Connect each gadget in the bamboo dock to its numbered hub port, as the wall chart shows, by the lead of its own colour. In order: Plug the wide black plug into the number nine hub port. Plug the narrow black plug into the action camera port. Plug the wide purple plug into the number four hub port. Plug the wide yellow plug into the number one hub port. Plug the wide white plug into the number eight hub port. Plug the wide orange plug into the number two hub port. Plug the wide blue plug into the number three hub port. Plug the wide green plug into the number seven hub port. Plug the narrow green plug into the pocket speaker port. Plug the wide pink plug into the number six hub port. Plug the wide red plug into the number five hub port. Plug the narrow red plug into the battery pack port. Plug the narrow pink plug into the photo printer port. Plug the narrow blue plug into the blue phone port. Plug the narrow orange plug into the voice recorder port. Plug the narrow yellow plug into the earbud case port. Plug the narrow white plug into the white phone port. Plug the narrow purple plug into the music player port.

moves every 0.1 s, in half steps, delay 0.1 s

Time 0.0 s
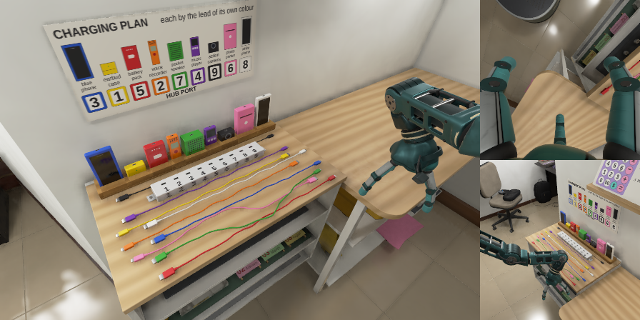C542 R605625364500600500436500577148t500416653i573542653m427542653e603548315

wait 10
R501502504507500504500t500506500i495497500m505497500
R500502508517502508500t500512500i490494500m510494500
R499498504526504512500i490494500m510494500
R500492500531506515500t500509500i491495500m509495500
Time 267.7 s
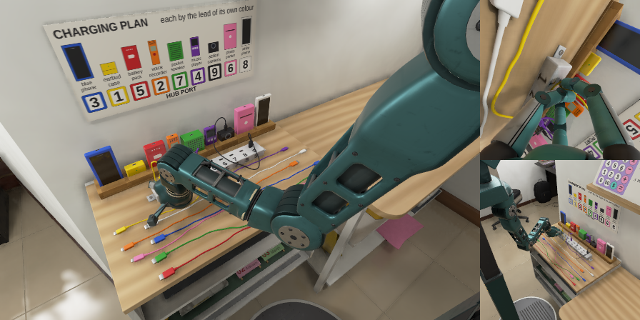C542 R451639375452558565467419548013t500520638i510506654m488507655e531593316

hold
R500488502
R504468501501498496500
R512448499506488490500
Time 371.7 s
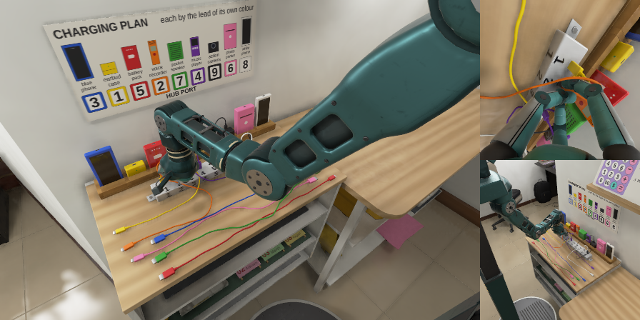C542 R457638383469585542454448572015t500521637i511506653m488507654e519578331

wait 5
Rt500501499
hold
hold
hold
Rt500499501
hold
hold
hold
Rt500501499
hold
hold
hold
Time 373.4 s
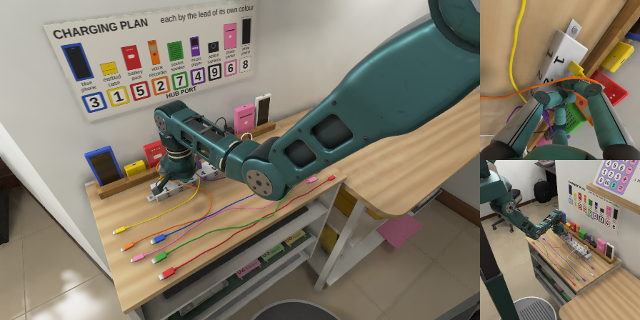C542 R457638383469585542454448572015t500521637i511506653m488507654e519578331

hold
Rt500499500
hold
hold
Rt500500501
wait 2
Rt500501500
hold
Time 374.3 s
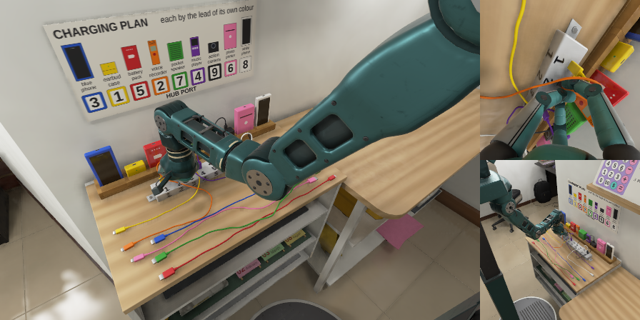C542 R457638383469585542454448572014t500521638i511506653m488507654e519578331

hold
Rt500500499
hold
hold
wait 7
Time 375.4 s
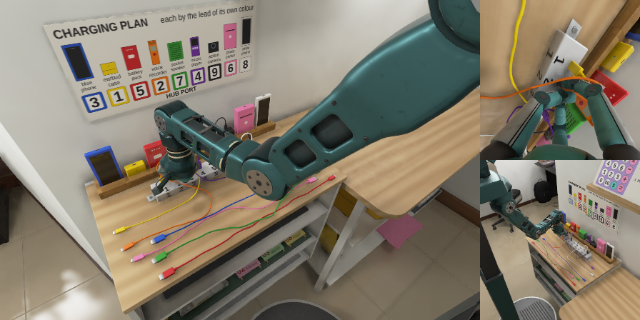C542 R457638383469585542454448572014t500521638i511506653m488507654e519578331

hold
hold
hold
hold
Rt500500501
hold
hold
Rt500500499
Rt500500499
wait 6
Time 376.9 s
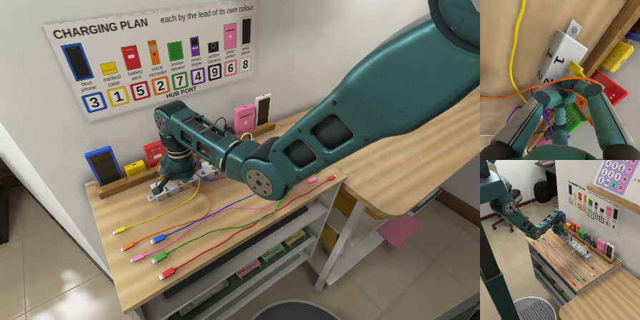C542 R457638383469585542454448572014t500521638i511506653m488507654e519578331

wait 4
Rt500500501
hold
hold
Rt500500499
hold
hold
Rt500500501
hold
hold
Rt500500499
hold
hold
hold
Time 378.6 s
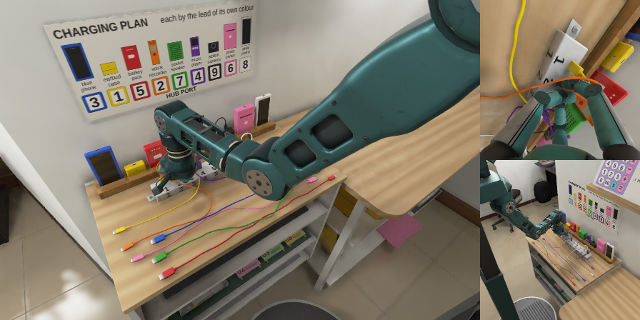C542 R457638383469585542454448572014t500521637i511506653m488507654e519578331

Rt500500501
hold
hold
hold
Rt500500499
hold
hold
Rt500500501
hold
hold
Rt500500499
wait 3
Rt500500501
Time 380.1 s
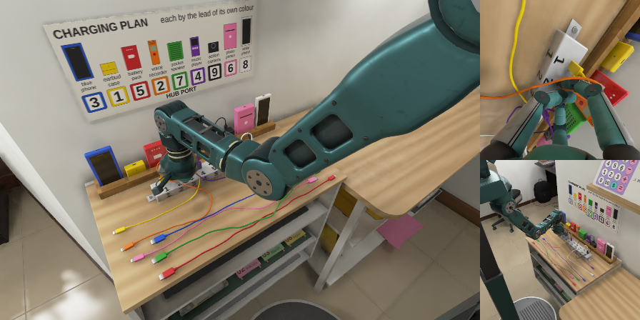C542 R457638383469585542454448572014t500521637i511506653m488507654e519578331

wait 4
Rt500500499
hold
hold
hold
Rt500500501
hold
hold
hold
Rt500500499
hold
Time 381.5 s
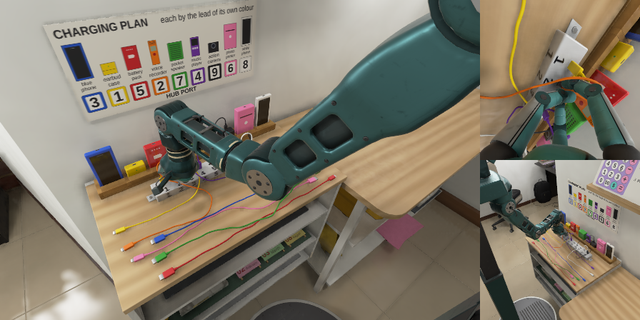C542 R457638383469585542454448572015t500521638i511506653m488507654e519578331

hold
hold
Rt500500501
hold
hold
Rt500500499
hold
hold
Rt500500501
Rt500500501
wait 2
Rt500500499
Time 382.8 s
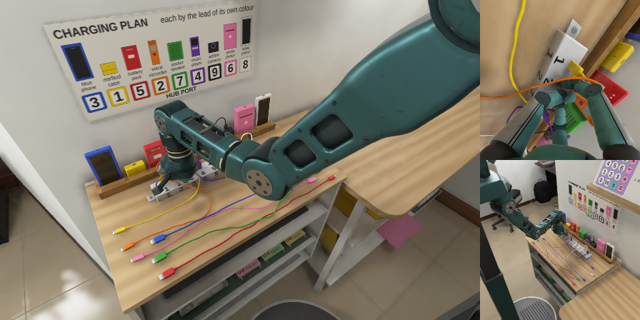C542 R457638383469585542454448572014t500521638i511506653m488507654e519578331

hold
hold
hold
Rt500500501
hold
hold
hold
Rt500500499
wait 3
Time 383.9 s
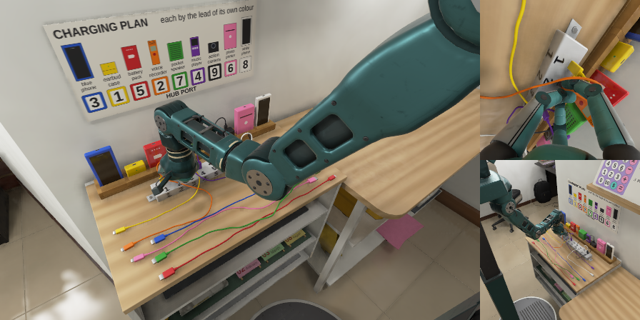C542 R457638383469585542454448572014t500521638i511506653m488507654e519578331

Rt500500501
hold
hold
hold
Rt500500499
hold
hold
hold
Rt500500501
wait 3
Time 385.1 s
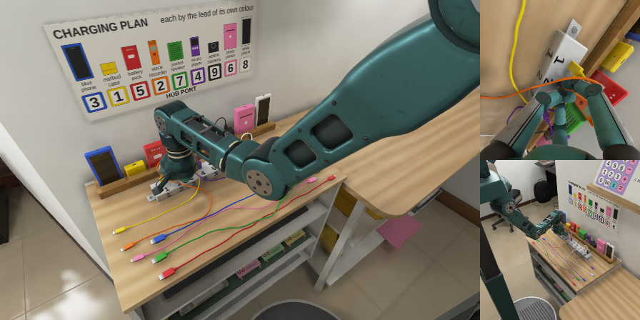C542 R457638383469585542454448572014t500521638i511506653m488507654e519578331

Rt500500499
hold
hold
hold
Rt500500501
hold
hold
Rt500500499
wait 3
Rt500500501
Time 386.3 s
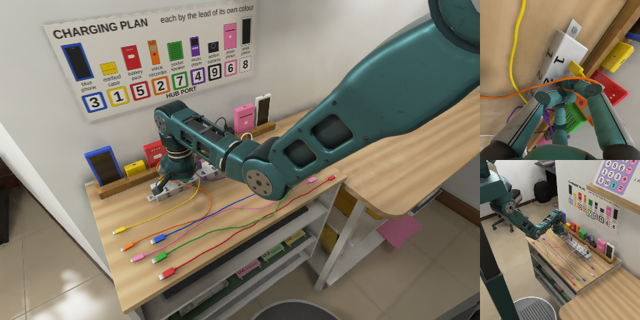C542 R457638383469585542454448572014t500520638i511506653m488507654e519578331

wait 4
Rt500501499
hold
hold
hold
Rt500499501
hold
hold
R504504499t500500499
R502502500
R502498501
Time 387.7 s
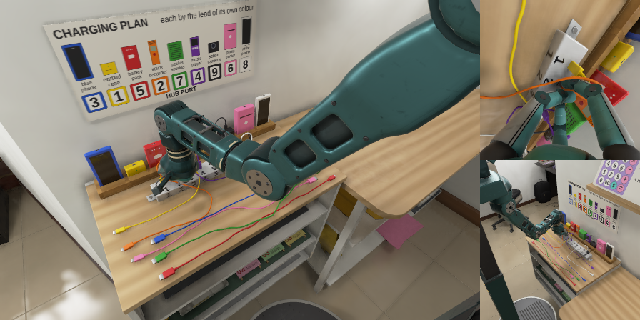C542 R457638383469586542454448572014t500521638i511506653m489507654e519578331

R500496502t500500501
R500490502t500500501
R500486500
R500480500
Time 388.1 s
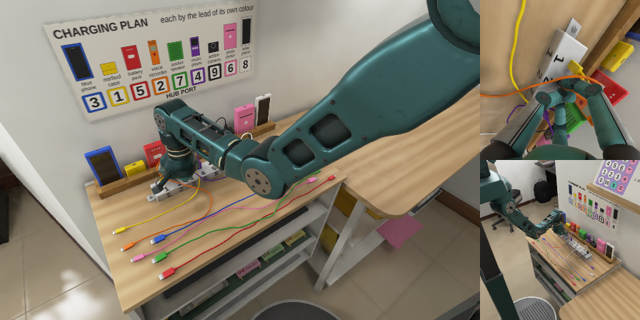C542 R457636383470586541454449572014t500521638i510506653m488507654e519578332

R502474500502498500500i465480470
R505472497510492499500t500500499
R509472494516486498500m538478467
R516472492520482497500i475486477m541477465
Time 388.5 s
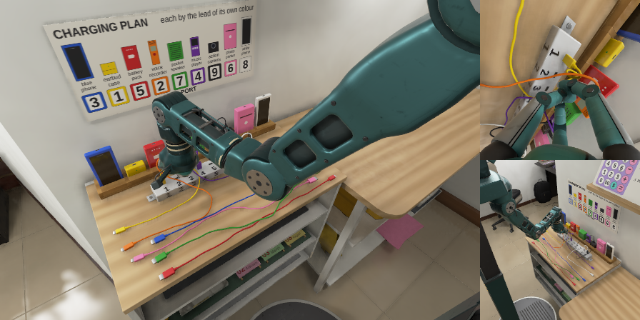C542 R458631383469585543452447570011t500521638i502501649m485509656e520579330

R525474492524478496500t500497504i481489485m538478469
R533480492525474494500t500483512i494497498m518490489
R539484492525474492500t500480513i499499501m512493493
R546488492522474488500t500477514i504502503m505497497
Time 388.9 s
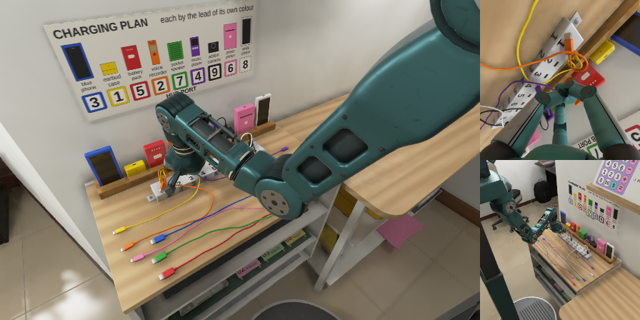C542 R463626381464578551440439551004t500521637i500500648m491505653e526583324

R550492493521474484500t500478514i505503503m502499499
R552494495518474481500
R555496496515474480500m502499499
R558500500514476476500
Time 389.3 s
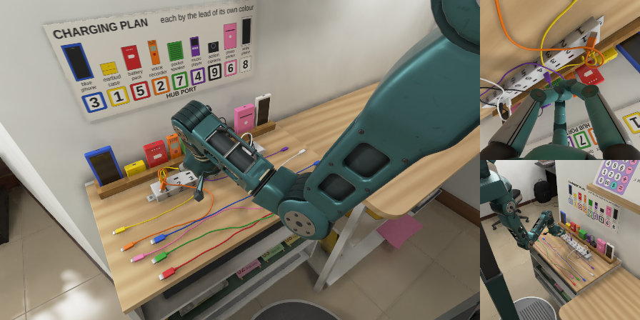C542 R474623380461574555425440528004t500514641i506503652m492505653e535587317

R558502502511478472500i500500499
R559502504509480471500
R559502506507482469500
R562506507506484467500m503498498
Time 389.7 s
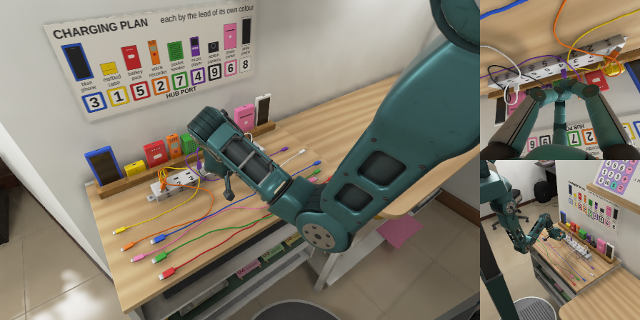C542 R486623380466577555411455508004t500514641i506504652m492505653e542589313

R560506509504484468500i499499499
R560508509502486467500t500484510
R559508512501488465500m504498498
R557510514499490463500
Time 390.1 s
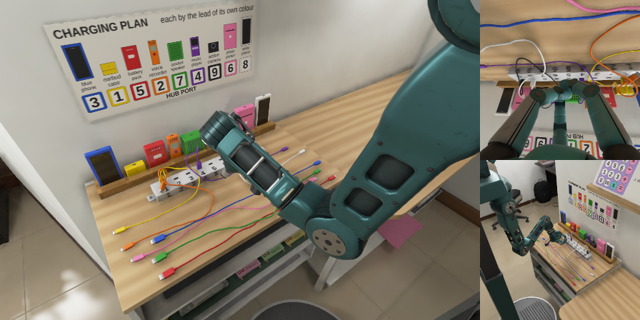C542 R500625382479582553403478496004t500513641i507504652m492505653e546589311

R556510517497492464500i498499499
R554508519497494464500
R554510519497494464500
R552510520497494464500
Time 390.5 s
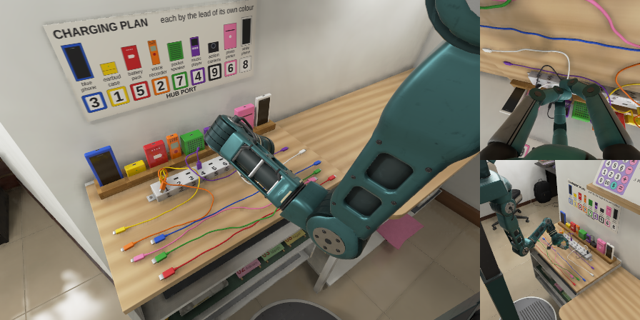C542 R513627385498586550401505489004t500513641i507504652m492505653e546589311

R551510522495494464500
R550510524495496464500
R546512527495496464500
R546512527495496464500
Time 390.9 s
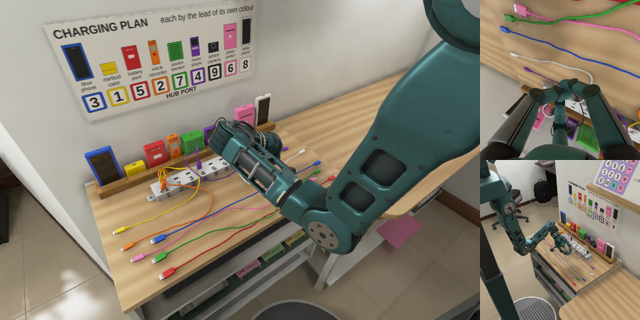C542 R525629390520586547406530484004t500513641i507504652m492505653e544589314

R544512528495496464500
R543512530495494464500
R541514531495494464500
R541516531495494464500
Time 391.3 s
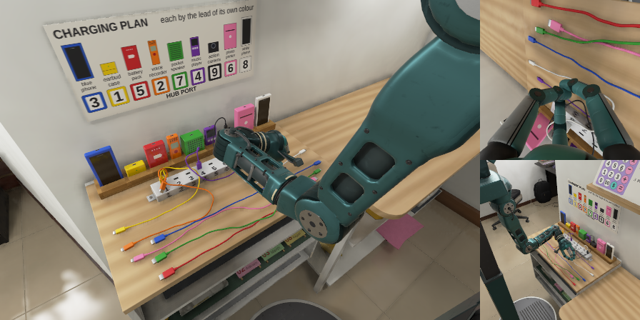C542 R536632396541580545418554478004t500513641i507504652m492505653e542588318

R539516531495492464500
R537516530494490467500
R532516529495490470500
R527514524496494476500
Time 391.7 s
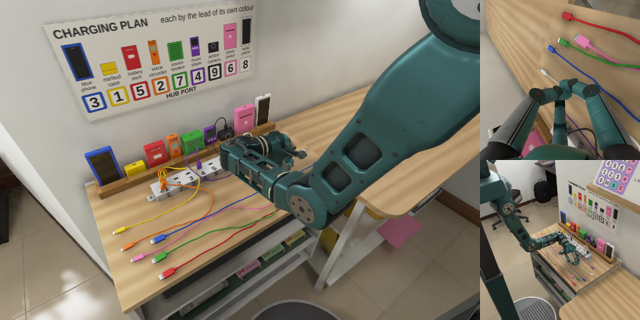C542 R545635403558568544437572471004t500513641i507504652m492505653e539587323

R520510520497494480500
R514506515498496486500
R508504508500498492500
hold
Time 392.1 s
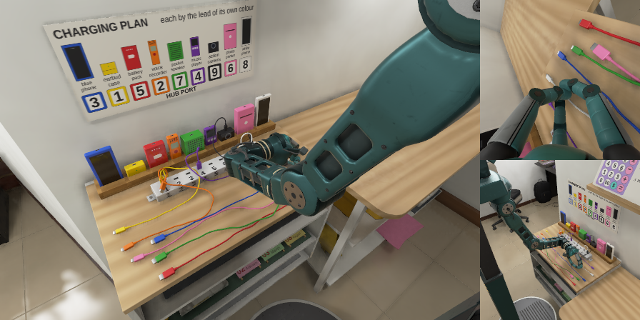C542 R550637408566560544450580467004t500513641i507504652m492505653e536585329

hold
hold
hold
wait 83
R495484497502498508500t500485510
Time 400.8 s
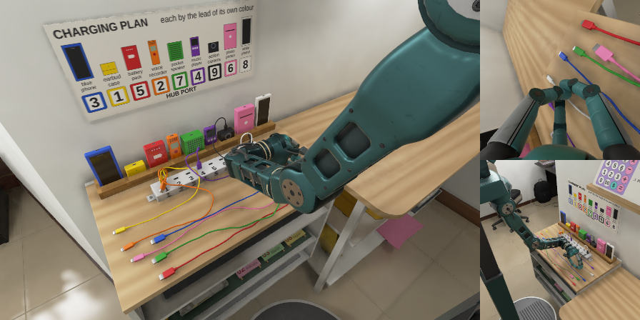C542 R551637408567559545451581467004t500513641i507504652m492505653e536585329

R488468493504498516500t500482511i501500499m500500499
R473454484504496524500t500476511i506504500m495503500
R454446473505494528500t500470512i509505500m492505500
R428442463506492531500t500477509i507504499
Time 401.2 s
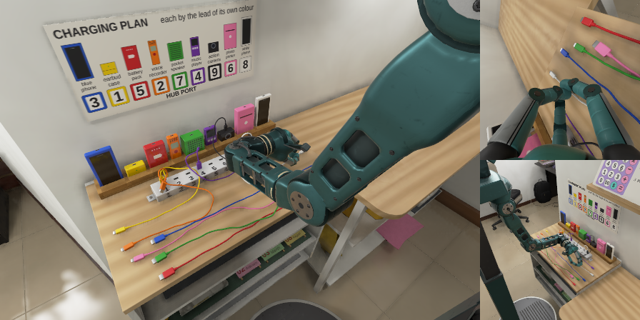C542 R547631406559565547443576467005t500510642i510506653m490506653e540587323

R411444457505490534500t500486503
R400452455503490534500i502501501
R395460454502488532500
R394466455500488533500t500498501
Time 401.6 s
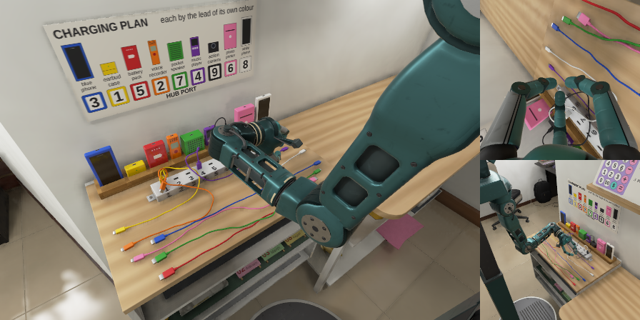C542 R528620397538575553429561465019t500484652i516509652m484509653e542589315

R393470453500488533500t500498501
R389476454500488533500
R389480454500490531500t500499500
R387484455498490532500
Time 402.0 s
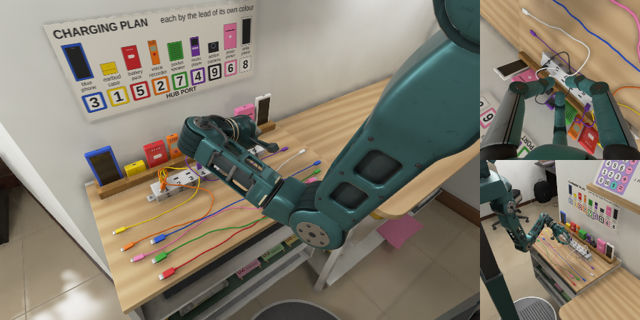C542 R504613387514581557420543458021t500481653i516509653m484509653e538588314

R387488455498492532500
R388492456498494532500
R386498457496494532500
R389510460494498534500
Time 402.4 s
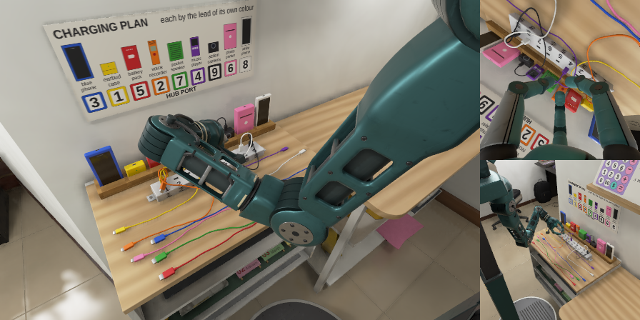C542 R479611377491582556415523453021t500481653i516509653m484509653e529586314

R397520467492502533500
R414532479489504530500
R433540490488508526500
R461540502490508519500
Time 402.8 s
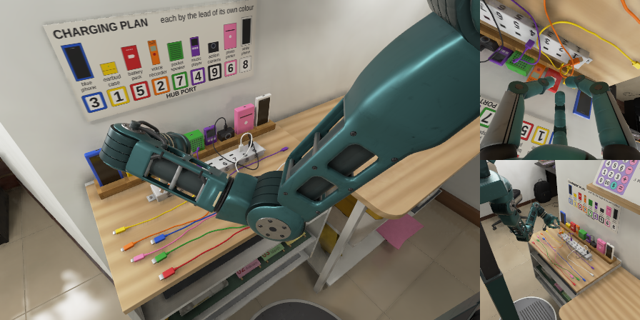C542 R456615370472580552412500453022t500481653i516509653m484509653e519582314

R481534507493506512500
R493520506496504507500
hold
hold
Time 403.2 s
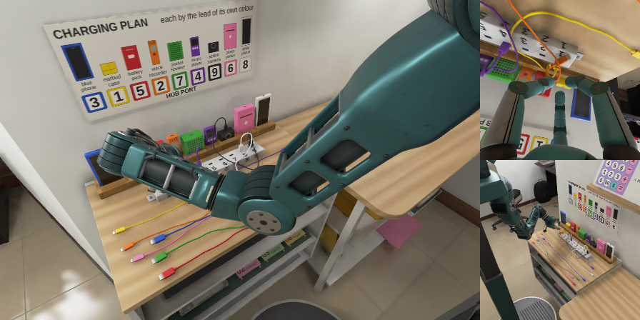C542 R450622371467580550410489458022t500481653i516509653m484509653e517581316

hold
hold
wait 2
R496510507
R489522513
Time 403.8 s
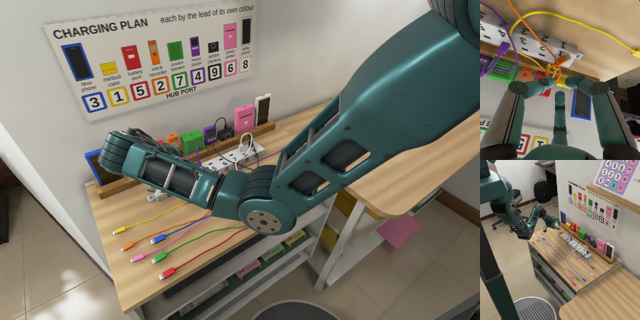C542 R450622371466580550410488458022t500481653i516509653m484509653e517581316

R487526516
R488526518
R491522515
R492516510
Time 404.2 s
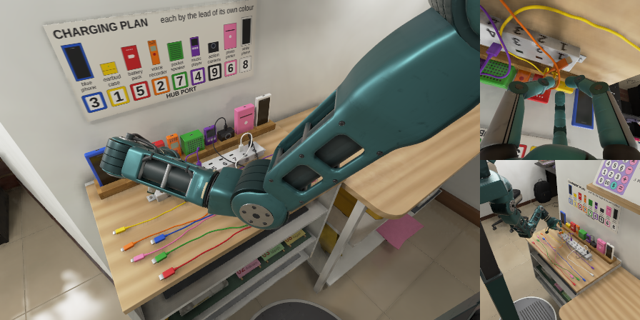C542 R448628374467580550410488458022t500481653i516509653m484509653e514580318

R496512507
R499508504
hold
hold
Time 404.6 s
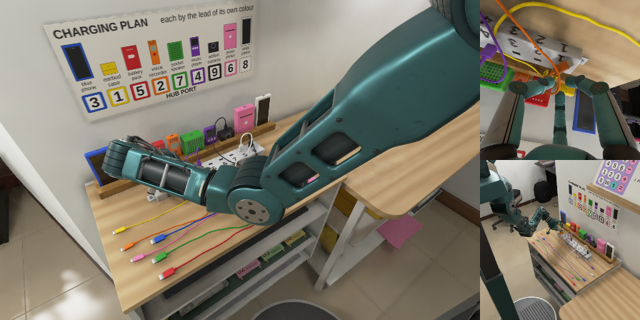C542 R447630376466580550410488458022t500481653i516509653m484509653e513579319

hold
Rt500505500i495497500m505497500
hold
Rt500505500i495497500m505497500
Rt500505500i494497499m506497499
Rt500505500i495497499m506497499
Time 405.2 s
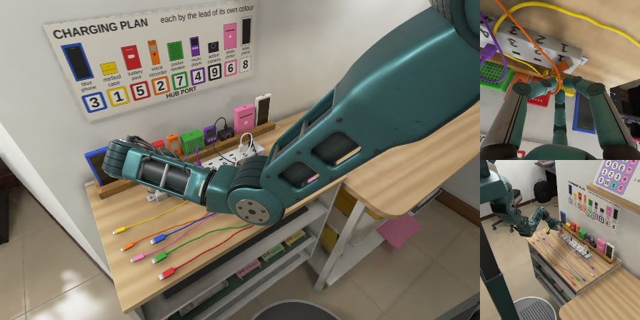C542 R447630376466580550410488458012t500485653i512507653m488507653e513579319

Rt500505500i495497500m505497500
Rt500505500i496497500m505497500
Rt500505500i496498500
Rt500503498i496497497m505497497
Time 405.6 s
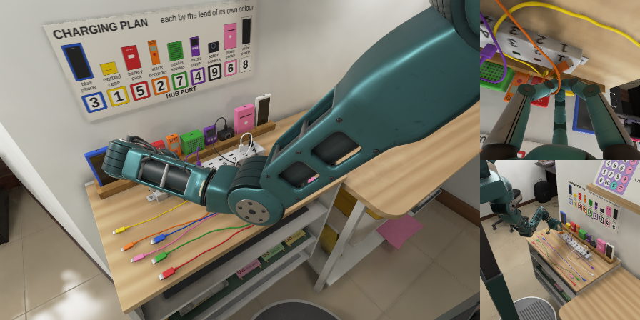C542 R447630376466580550410488458001t500491653i508504653m493504653e513579319

Rt500508496i490494494m510494494
Rt500512494i485491491m515491491
Rt500513494i484491490m516491490
Ri484491490m516491490
R500496498
R503490495502498501500
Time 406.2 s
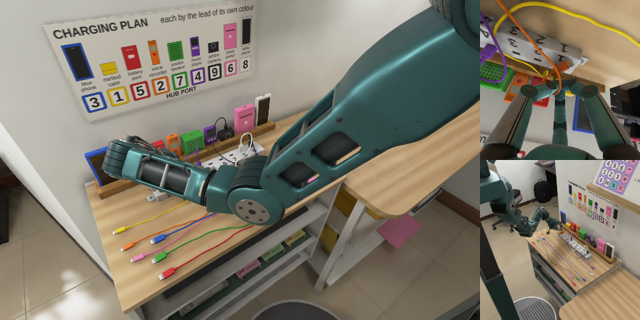C542 R447630376466580550410488458000t500493653i506504653m494503653e513579319

R506482492505498503500
R512474489505500505500
R517468487506502507500
R527464485509504510500
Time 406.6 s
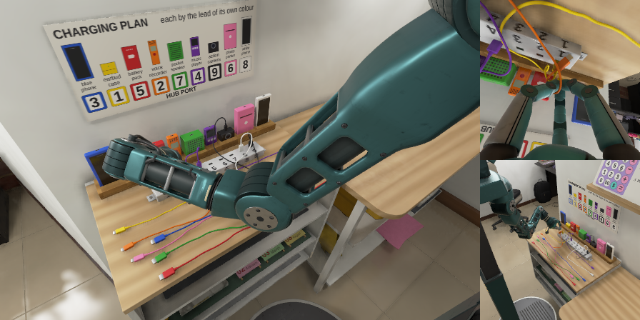C542 R449624373464577553410487458000t500493653i506504653m494503653e517581316

R537462482509508512500
R549464481508510516500
R560468485506512517500
R566476491502512514500
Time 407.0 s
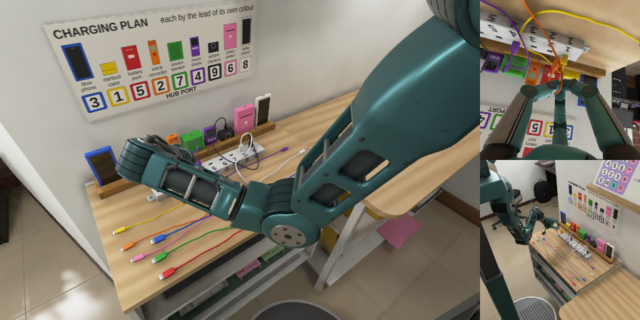C542 R457617370460570559410480462000t500493653i506504653m494503653e526585313

R570484499499512511500
R572492506496512509500
R569498511494512508500
R568502518491512504500
